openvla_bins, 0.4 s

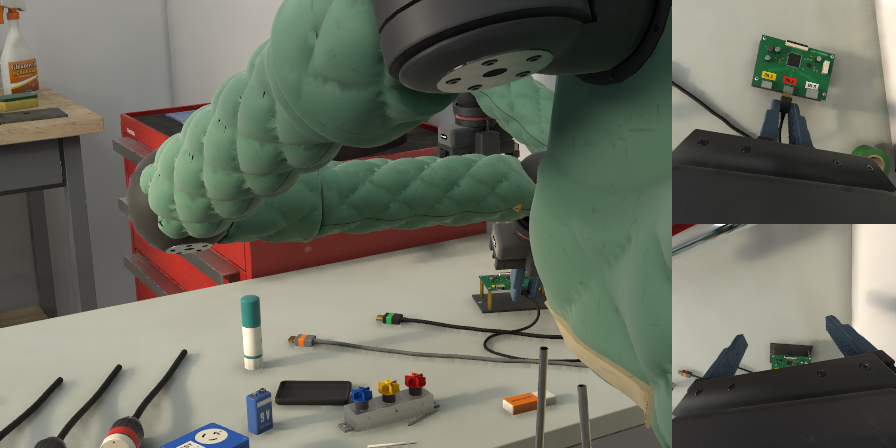R 220 -39 1743, 4 96 28, 92 -14 37, 110. L 268 94 1576, -2 70 72, 99 -6 8, 13. Camera 585, -4 -96 -28

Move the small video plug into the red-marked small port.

128 128 128 128 128 128 255 128 127 133 128 128 128 1
